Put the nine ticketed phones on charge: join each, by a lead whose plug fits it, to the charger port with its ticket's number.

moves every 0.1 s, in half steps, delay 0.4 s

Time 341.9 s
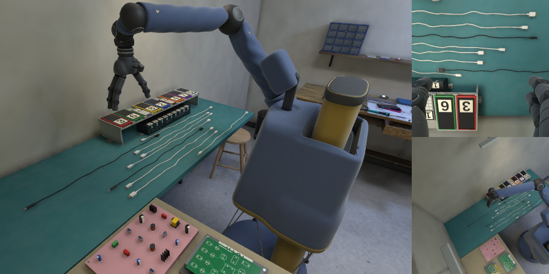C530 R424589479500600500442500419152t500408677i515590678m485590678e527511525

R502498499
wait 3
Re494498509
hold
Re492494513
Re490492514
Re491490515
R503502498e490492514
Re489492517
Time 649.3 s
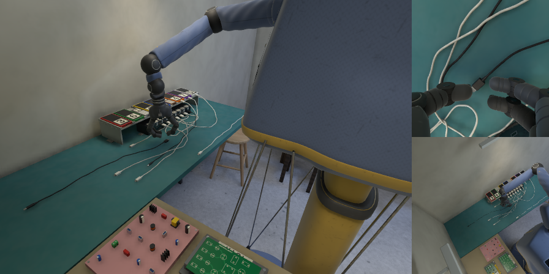C530 R452648507509600501400509500023t500477659i515522660m485522660e515515573

R501504496502528504500
R500502497500520503500
R501500498502514501500
R501500498
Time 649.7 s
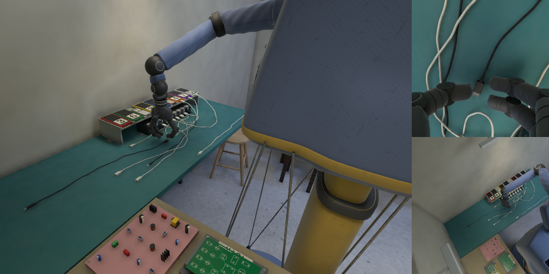C530 R452650507504600500406504533023t500477659i515522660m485522660e518518575

hold
hold
hold
R501504498
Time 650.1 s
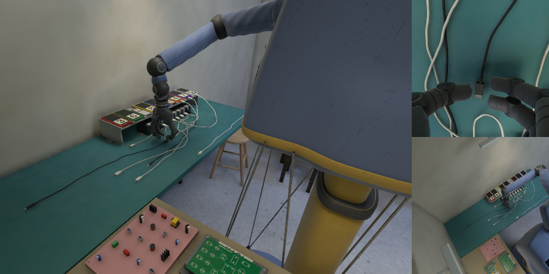C530 R452651507502600501413502549023t500477659i515522660m485522660e520521575

R501514498
R503520497500500503500
R501520496
R500516497
R500512497e497502497
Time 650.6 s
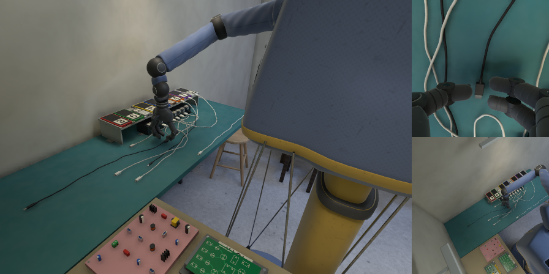C530 R452652507502600501413502549023t500477659i515522660m485522660e520521575

R501508498e497500497
R501502498e501504498
R500500497
hold
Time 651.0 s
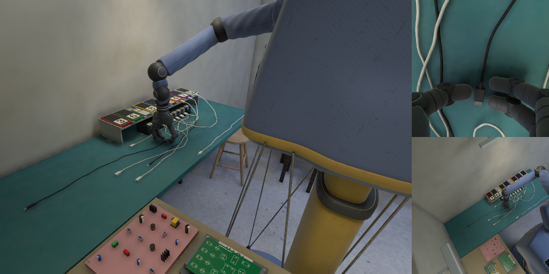C530 R452657507501600501413501549023t500477659i515522660m485522660e520524575

hold
Rt500504499i500496500m500496500
R501502498t500505499i500495500
Rt500505500m500495500
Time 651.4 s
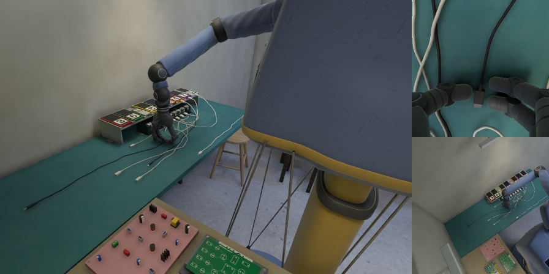C530 R452658507501600501413500549022t500477659i515521660m485522660e520524574

R503502497i500496500m500495500
Rt500503501i500496501
Rt500503500i500496500m500496500
Rt500498500i500496500m500501500
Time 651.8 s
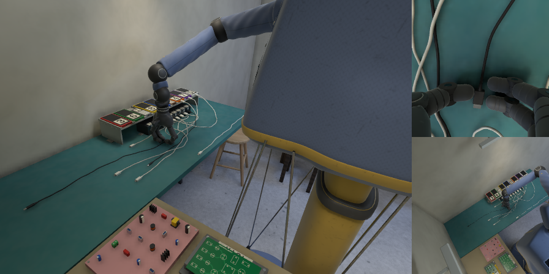C530 R452658508501600501413500549015t500481658i515518659m485518660e520524574

Ri500495500
hold
Ri500496501
Ri500496501
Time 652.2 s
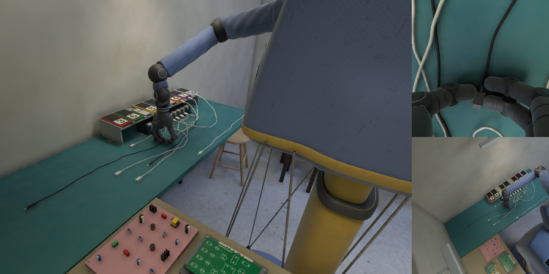C530 R452658508501600501413500549010t500483659i515515660m485516660e520524574

Ri500496501
Ri500495500
Ri500495500
Ri500495500
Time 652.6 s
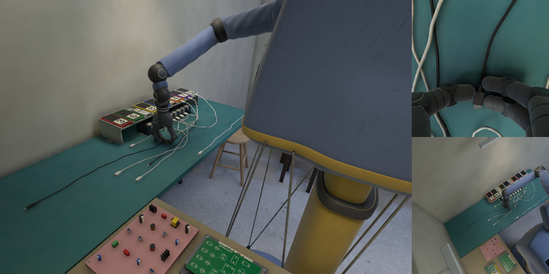C530 R452658508501600501413500549011t500480658i515511660m485517660e520524574

Ri500495500
Ri500495500
Rt500504499i500498499m500498499
Rt500509497i500495497m500494498
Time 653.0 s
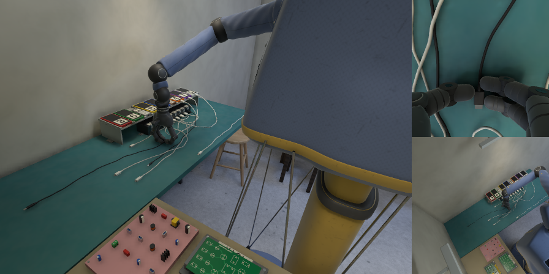C530 R452658508501600501413500549010t500480658i515508660m485517660e520524574

Rt500513494i500492495m500491496
Rt500513494i500491495m500490496
Ri500490495
Rt500512494
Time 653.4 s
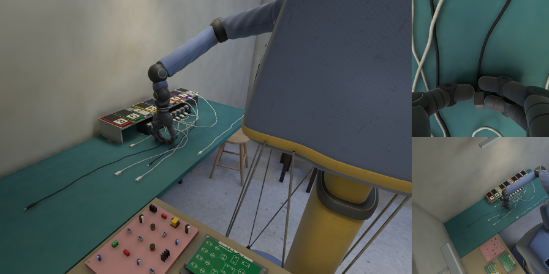C530 R452658508501600501413500549009t500480658i515506660m485517660e520524574

hold
hold
hold
hold
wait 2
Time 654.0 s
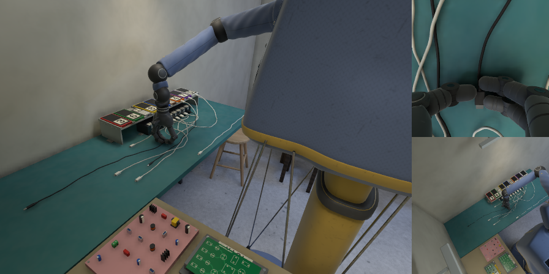C530 R452658507501600501413500549006t500483658i515507660m485516660e520524574

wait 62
R501490498500498500500
R501480498500496500500
R498470499500486500500
R497460500500476500500
R493460505500464500500
R491466508500456500500e495466503
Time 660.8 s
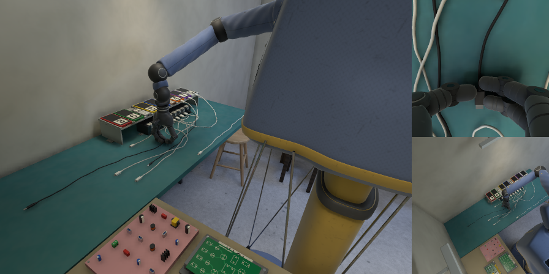C530 R452657508501600501412500548006t500483658i515507660m485516660e520524575

R487470510500448500500e495464503
R485474511499442502500e499470504
R486478514497442500500e499470504
R488478518497442500500
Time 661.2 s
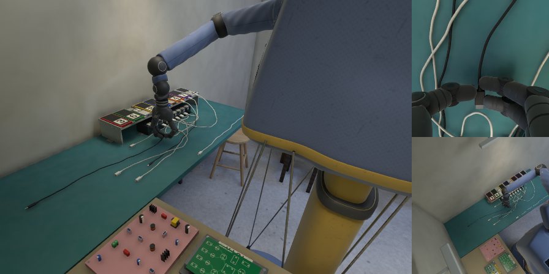C530 R451649509500600501403500523006t500483658i515507661m485516660e520516576

R483478520499442502500
R485484521499442502500
R484488523498442499500e497476500
R485492524498442499500e496476499
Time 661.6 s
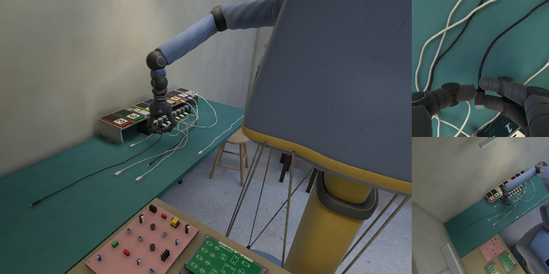C530 R448645512500600499401500484006t500483658i515507661m485516660e519511577

R487500523499446502500e494482498
R489510522499452502500e498496499
R493522518500462500500e495510496
R497534513500474500500e494518495
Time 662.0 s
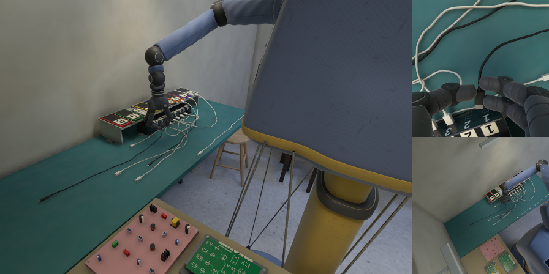C530 R444642517500600498418499443006t500483658i515507661m485516660e519505577

R499532507500484500500e494518495
R499520502e494512495
R501510496
R501502496
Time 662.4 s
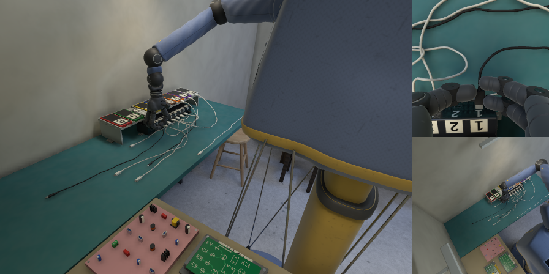C530 R442646522501600497441498419006t500483658i515507661m485516660e518503577

hold
hold
R497498500499498502500
R495500503497498503500
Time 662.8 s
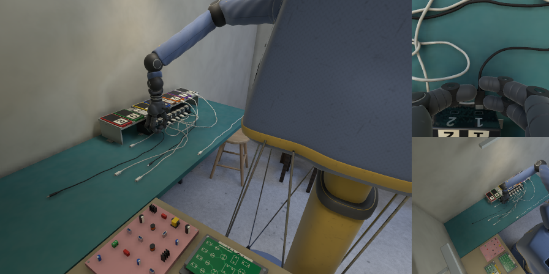C530 R442650523501600497445498416006t500483658i515507660m485516660e517506576

R493502505497500503500
R492504504497500503500
R492504504
R494502501
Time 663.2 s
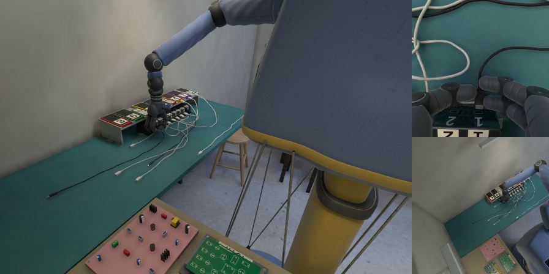C530 R441651524500600496446497416006t500483658i515507660m485516660e518506576

R496502499
R497502500
R499500502
R499498502
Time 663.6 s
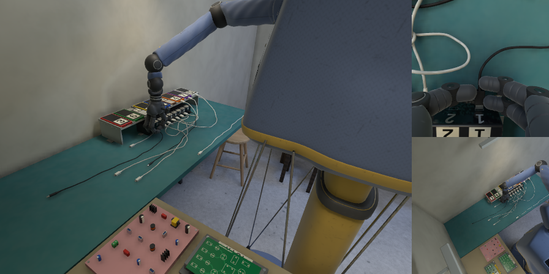C530 R439652525499600495446495416006t500483659i515507660m485516660e518507576

R496498502
R493498502
hold
hold
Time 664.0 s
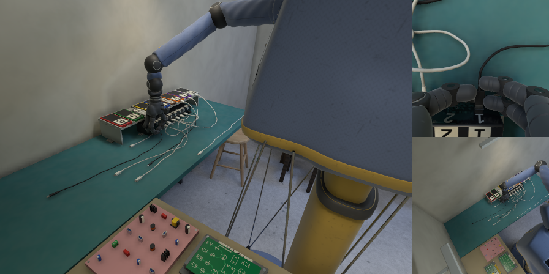C530 R439653525499600495446495416006t500483659i515507661m485516660e518508576

R497496500497502503500t500515491i500487492m500488494
R494496501493506505500t500519488i500484490m500484492
R494496501500506500500i500483490
R493496502507504495500t500520488
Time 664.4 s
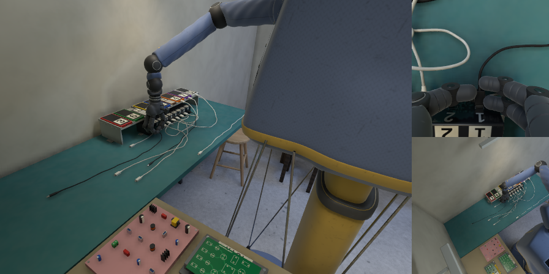C530 R438653526499600495446495416006t500483659i515507661m485516660e518508576

R492496501503502500500t500520487i500482489
R492496504496500505500m500484492
R492496506497500503500
R491496508
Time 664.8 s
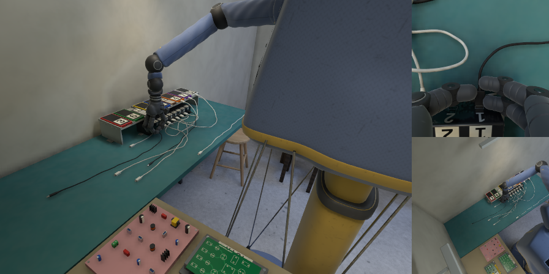C530 R438653525499600495443495418005t500483659i515507661m485515660e518508576

R489496504501500498500
hold
R491496505
hold
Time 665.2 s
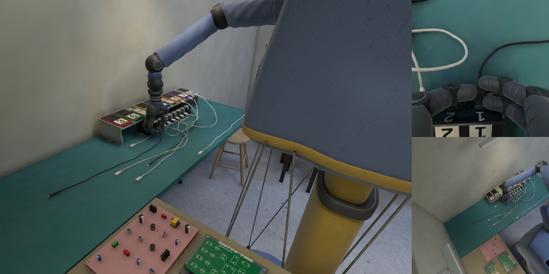C530 R438653526497600493443493418005t500483659i515507661m485515660e520509577

hold
R491494505497502500500
R489494507496502502500
R489494507500500500500
R488494508503500497500
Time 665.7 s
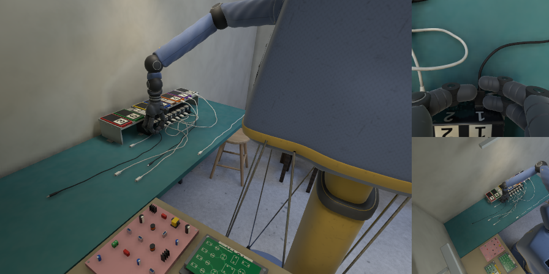C530 R438653526498600494443493418005t500483659i515507661m485515660e519509576

R485494508
R485494508
R488496508499502502500
R489496507499502502500
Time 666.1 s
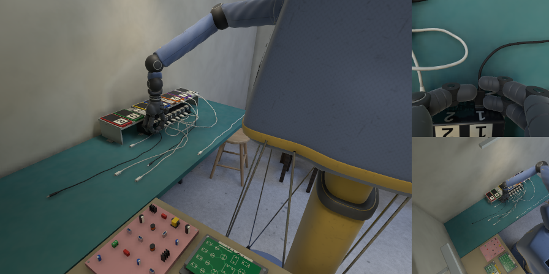C530 R438653526498600492443492418005t500483659i515507661m485515660e519509577

hold
hold
R496496502500500500500t500518488i500484489m500485492
R503496497t500510494i500496494m500493496e502496501
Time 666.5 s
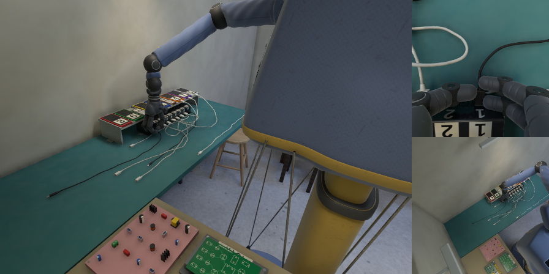C530 R437653526498600493443493418005t500483659i515507661m485515660e519509576

R503496497500500500500t500499499i500508498m500502499
R503494497t500495500i500513499m500505500
R504486495t500494500i500513499m500505500
R506476492500498500500t500495500i500508500
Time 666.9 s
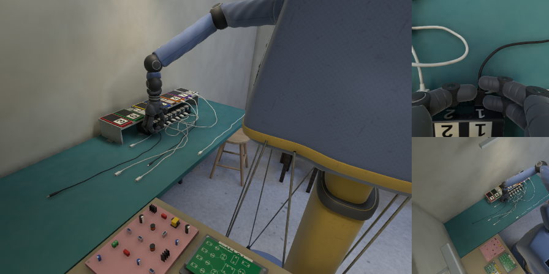C530 R437653526498600493444493417005t500483659i515507661m485515660e519508577

R513464487500494500500t500499500i500503500
R521456484501488498500
R533452476501476498500m500499500
R544454466501466498500e508460506
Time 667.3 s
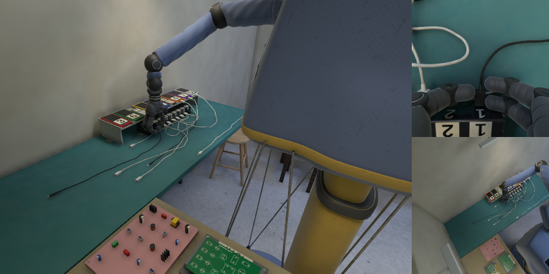C530 R437652526498600493444493417016t500480659i515517660m485519660e519507577

R556464461501456498500e506466505
R561474457501450498500e505474504
R564484457503448500500e503478503
R567488457503446500500e503480503
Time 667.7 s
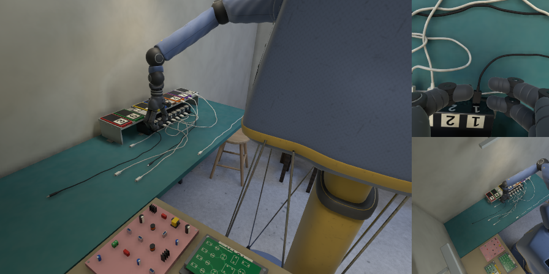C530 R442643523499600493454493412020t500478659i515520660m485521660e522502579

R564492457501446498500e498488499
R566496458501448498500e497494497
R566500458502448501500e497496497
R567502457502446501500e506518505
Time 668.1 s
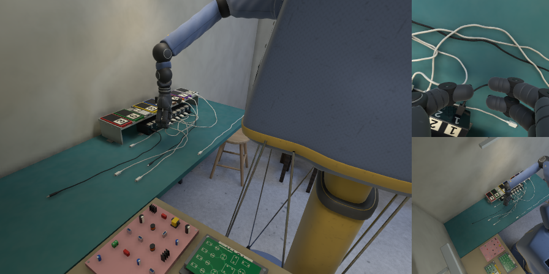C530 R455637514500600495489495401019t500479659i515520660m485520660e523494580

R567504457502448501500
R566508458502448501500e511532506
R566512458502448501500e505528504
R567518457500450500500e497524497
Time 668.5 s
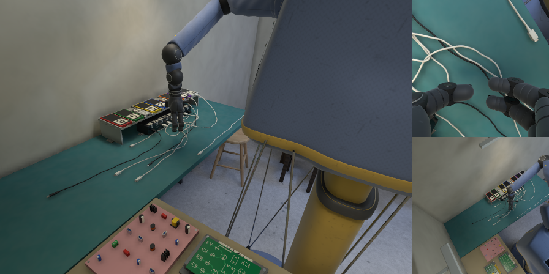C530 R470637505502600497530497405019t500479659i515520660m485520660e522491579

R563522459500454500500
R555526465502460501500e506548499
R546530473502468501500e521562509
R538532479500478500500e521556507
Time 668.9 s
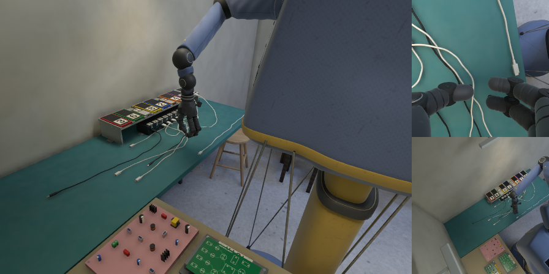C530 R484639496501600499565499424019t500479659i515520660m485520660e523497580

R526526485500488500500
R512516489500494500500
R506508492
hold
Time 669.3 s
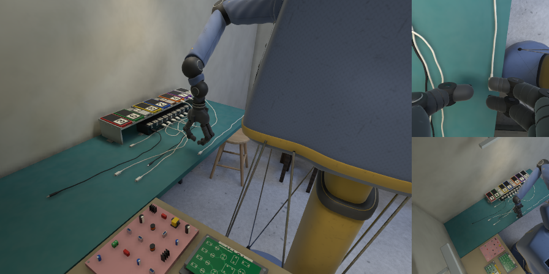C530 R497645489500600500586500448019t500479659i515520660m485520660e523507579

R500498497
hold
hold
hold
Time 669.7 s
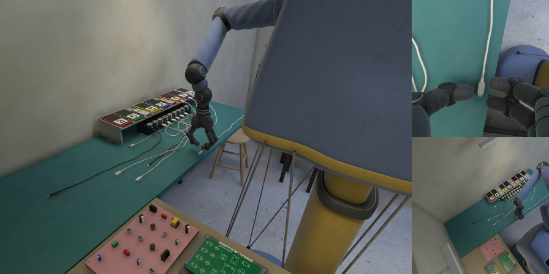C530 R500650487500600500589500454019t500479659i515520660m485520660e523512579

R503508497502498501500
R504518495
R504524495500498500500
R503526497500496500500
R504522498
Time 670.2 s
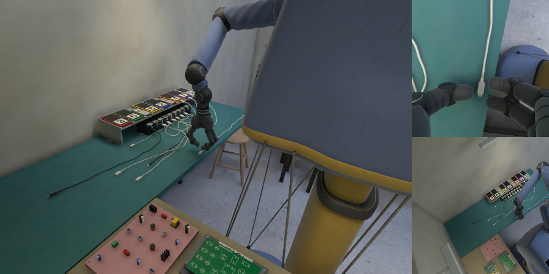C530 R500651487500600500589500455019t500479659i515520660m485520660e523513579

R503516497
R501510496
R501504496
hold
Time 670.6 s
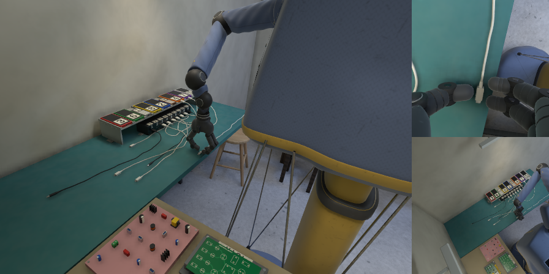C530 R501657487500600500590500456019t500479659i515520660m485520660e524518578

R501500498
hold
hold
Rt500504500i500496500m500496500
hold
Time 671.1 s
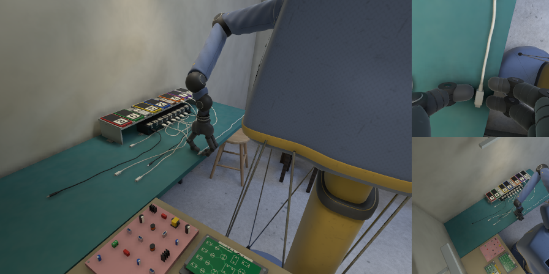C530 R501658487500600500590500456019t500479658i515520660m485520660e524519578

R503502497t500504500i500496500m500496500
Rt500503500i500496500m500496500
Rt500503501i500496501m500496501
R500502497i500496501m500496501
Rt500499500i500496500m500499500
Rt500498500i500495500m500501500
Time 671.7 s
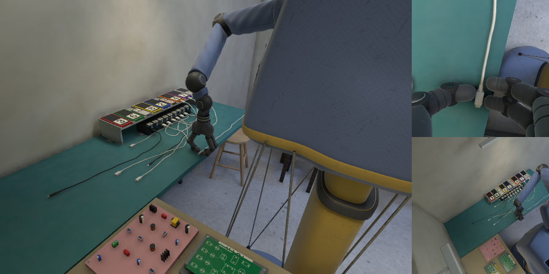C530 R501658487500600500590500456012t500482658i515517659m485516659e524519578

Ri500495500
Ri500495500
Ri500495501
Ri500495500
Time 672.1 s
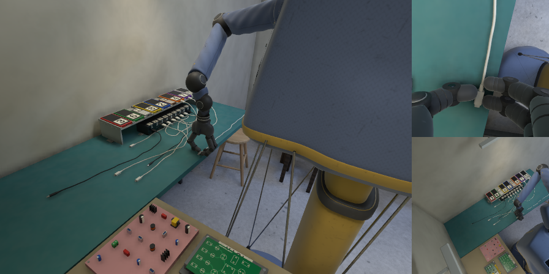C530 R501658486500600500590500456007t500484659i515513660m485514660e524519578

Ri500495500
R498500499i500495500
Ri500495500
R501502498t500501500i500499500
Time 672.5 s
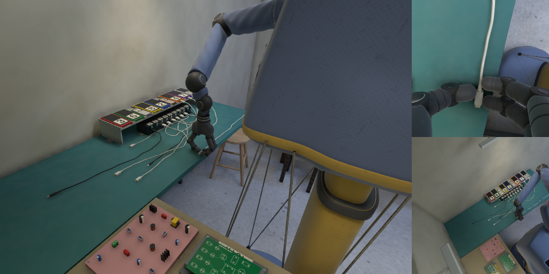C530 R501658486500600500590500456007t500482658i515509660m485514660e524519578

Rt500506498i500497498m500496499
Rt500510495i500494496m500493497
Rt500513493i500491494m500490495
hold
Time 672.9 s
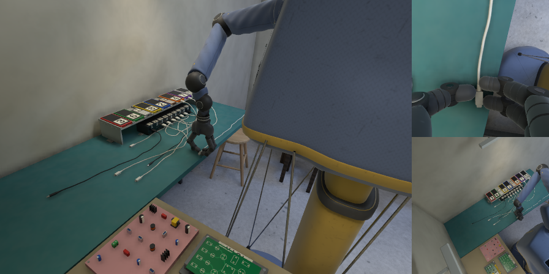C530 R501658486500600500590500456007t500482658i515507660m485515660e524519578

R500502497
hold
hold
hold
